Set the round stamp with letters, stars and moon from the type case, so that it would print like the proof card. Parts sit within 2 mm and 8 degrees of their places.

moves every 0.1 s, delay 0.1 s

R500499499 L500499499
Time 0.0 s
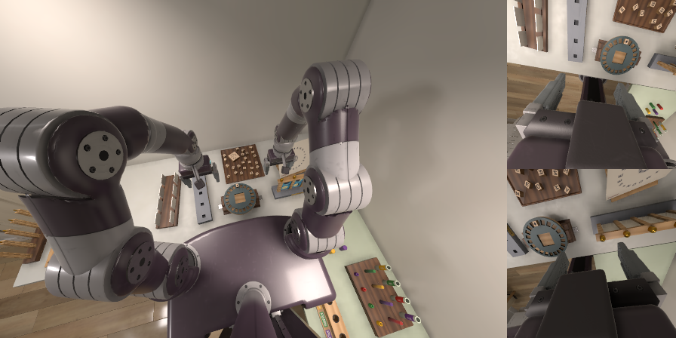C558 R525660344500600499597500522094e530542312 L451644322500600500597500523094e447535276

B500501498
B499503492
B498506483
B497509474
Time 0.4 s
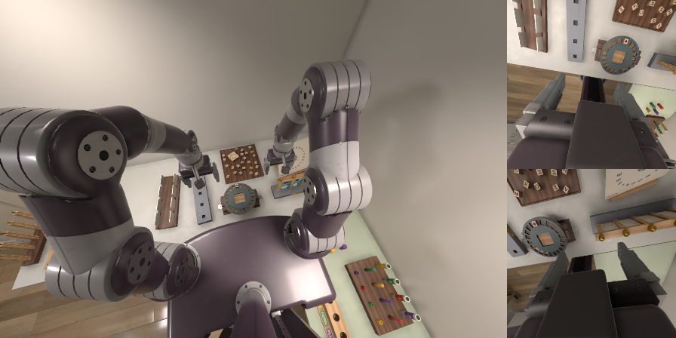C559 R525661344500600499597500522094e530542312 L451644322500600499597500523094e447535275

B496512466
B495515459
B495518452
B494520444
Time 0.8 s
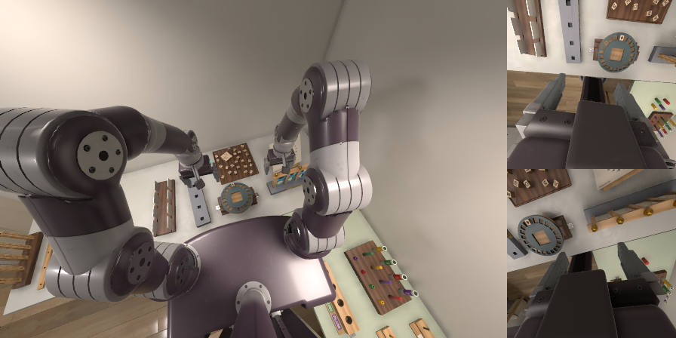C558 R525660344500600499597500522094e530542313 L451644322500600499597500523094e447535275

B493522438
B493524432
B493526428
B492528424
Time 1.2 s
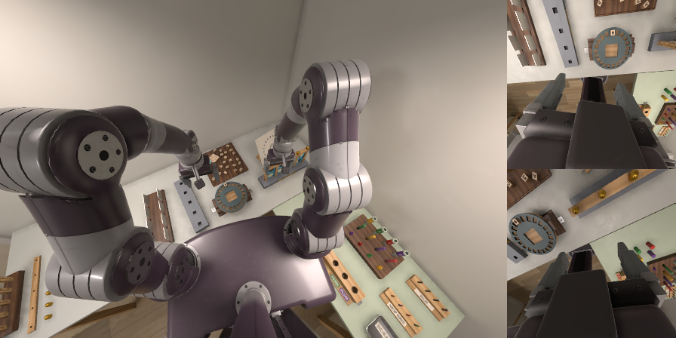C558 R525660344500600499597500522094e529542314 L451644322500600499597500523094e447535275

B492529421
B492530417
B492531416
B492531415
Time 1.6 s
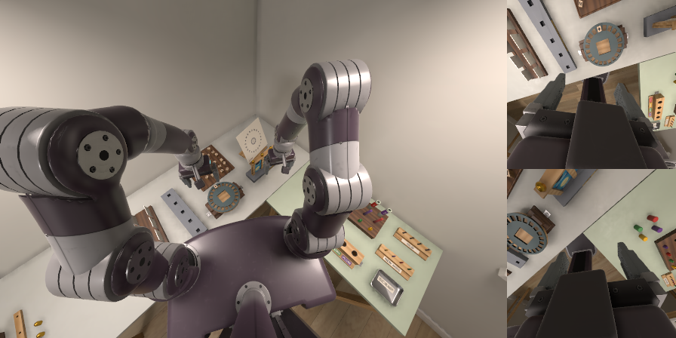C558 R525660345500600499597500522094e529542314 L451644322500600499597500523094e448535275

B492530416
B492530416
B492530419
B492529420
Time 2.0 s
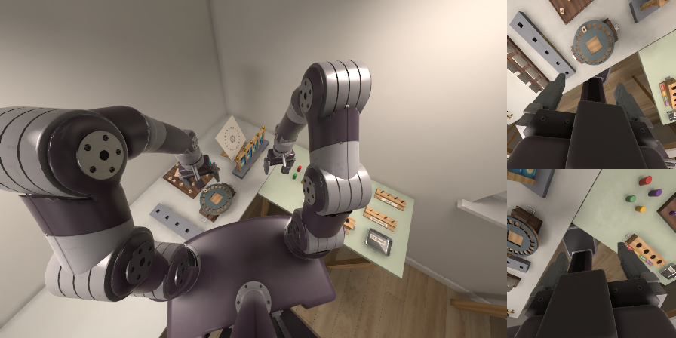C558 R525660345500600499597500522094e529542314 L451644322500600499597500523094e448535275

B492527425
B492525429
B493524435
B494522440
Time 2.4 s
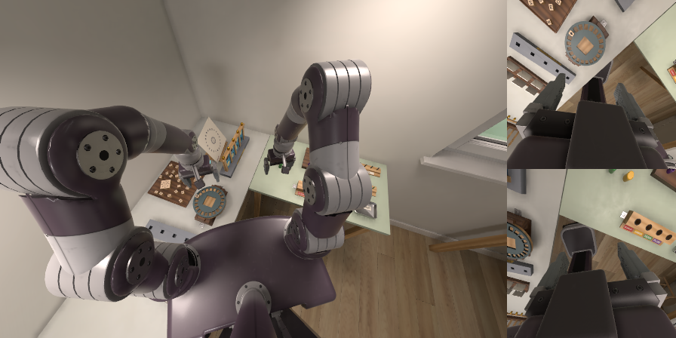C558 R525660345500600499597500522094e530542314 L452644322500600499597500523094e448535276

B495519446
B495516453
B495514461
B496511469
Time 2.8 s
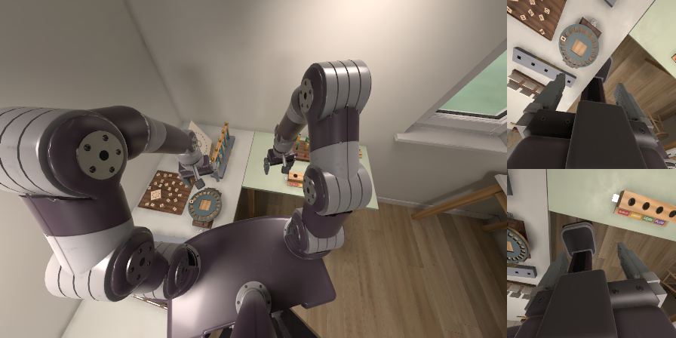C558 R525660344500600499597500522094e530542313 L452644322500600499597500523094e448535276

B498508478
B499505486
hold
hold
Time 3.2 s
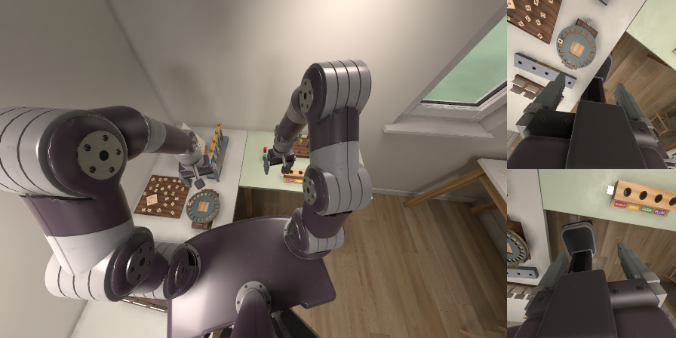C558 R525660345500600499597500522094e531542312 L452644322500600500597500523094e447535276

hold
hold
hold
hold
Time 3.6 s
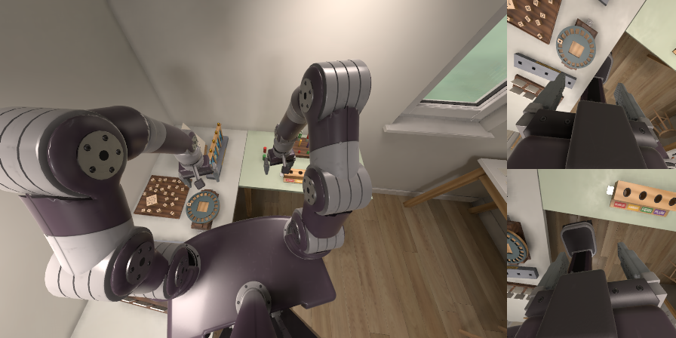C558 R525660344500600499597500522094e530542312 L451644322500600499597500523094e447535276

R500501499 L500502499
R500508499e500509500 L500508499e500509500
R500517499e500518500 L500516499e500518499
R500522499e500523500 L500522499e500523500
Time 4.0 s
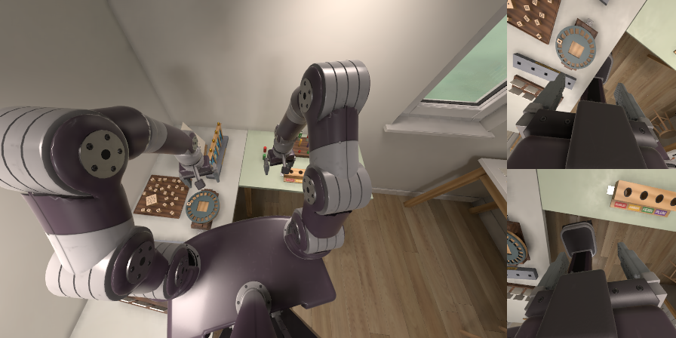C558 R525661345500600499597500522094e530541312 L451644322500600499597500523094e447534276

R500522499e500522501 L500523499e500522501
R500519499e500521499 L500520499e500521499
R500512499e500515497 L500512499e500515497
hold
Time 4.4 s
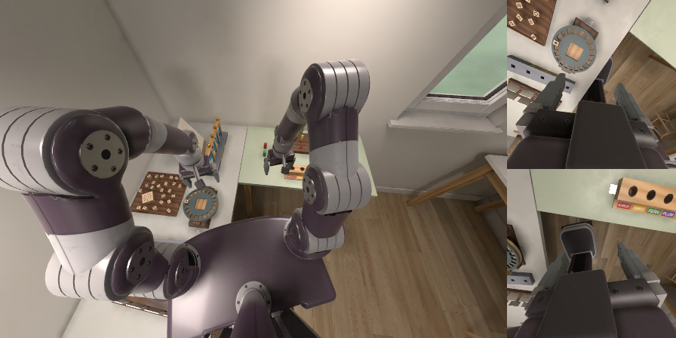C559 R525661344500600499597500522094e530541312 L451644322500600499597500523094e447534276

R500500498
hold
hold
hold
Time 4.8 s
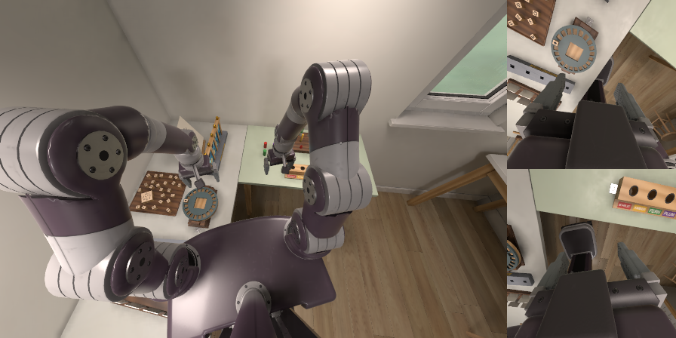C558 R525660344500600499597500522094e530542312 L451644322500600500597500523094e447535276

L490502500500503500500
L479504502500506500500
L466507505500509500500
L456509507500512500500
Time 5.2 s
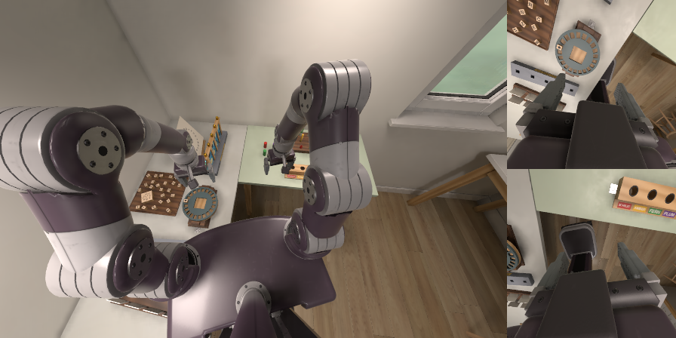C558 R525661344500600499597500522094e530542312 L446645323500600499599500517094e445535277

L450510508501514501500
L449510508501514501500
L449510508500514501500
L449511508500514501500
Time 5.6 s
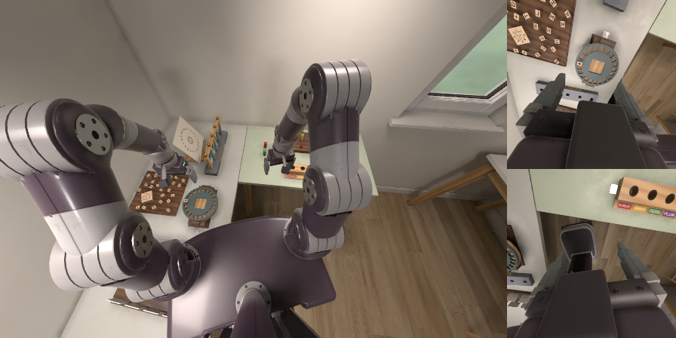C558 R525661344500600499597500522094e530542312 L425650327501600500600499497094e437538283

L449511508501513501500
L449510508501514502500
L449510508500514502500
L449510508500514501500
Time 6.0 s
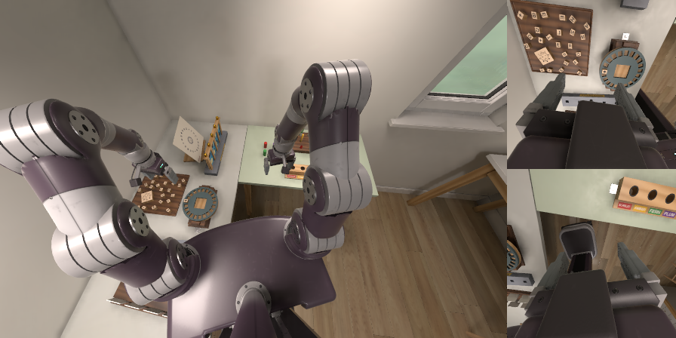C558 R525661344500600499597500522094e531542312 L404654331501600500597499477094e426544289

L450510508500513501500
L453510508501513501500
L463507506501511502500
L475504504501508502500
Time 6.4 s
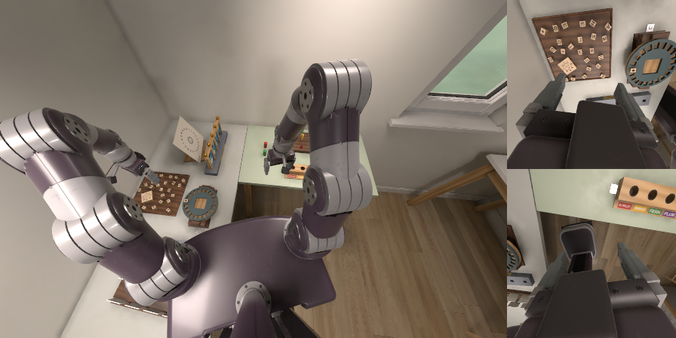C559 R525661344500600499597500522094e531542312 L384659335501600500591499459094e414552294

L488502501
L497500500500501501500
hold
hold
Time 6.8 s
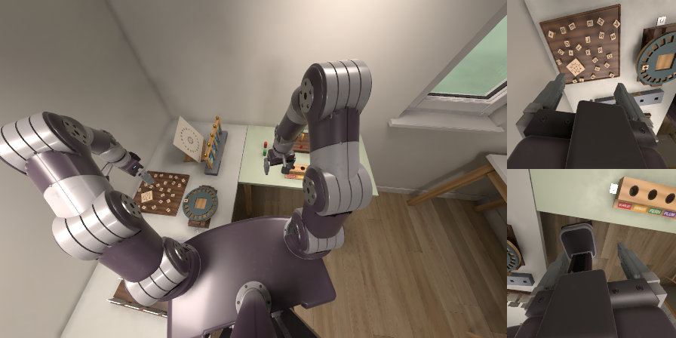C558 R525660344500600499597500522094e531542312 L380660336500600500589500454094e410555295

hold
L500499499
hold
L501498498
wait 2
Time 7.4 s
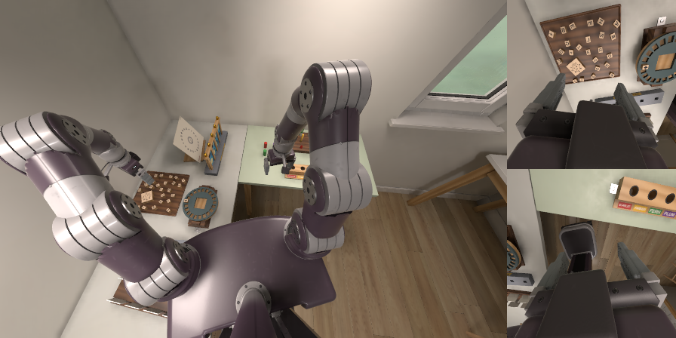C559 R525661344500600499597500522094e531542312 L380660336500600500589500454094e410555295

hold
L497506499500497500468
L493515498500493500500
L487527496500484500500
L482536495501476500500
